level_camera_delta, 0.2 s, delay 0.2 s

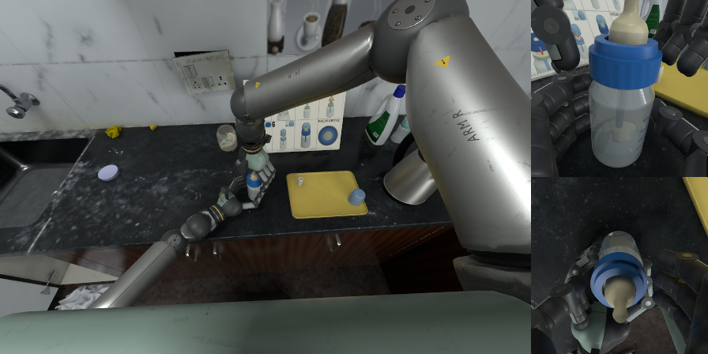R -37 557 403, 1 100 -1, 88 -1 -47, 67, tips 0 -43 145, 23 41 146, 0 41 146, -23 41 146. L -41 614 399, 73 9 68, 68 0 -73, 51, tips 0 36 145, 23 -32 146, 0 -33 146, -23 -33 146. Base. Head -2 54. Camera 672, 0 81 59, 100 0 0

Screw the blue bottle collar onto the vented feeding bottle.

R499500503500420501495t500504500i500496500m500496500r500496500 L500500500500500500485t500472492i500515497m500516497r500515497 B500500500
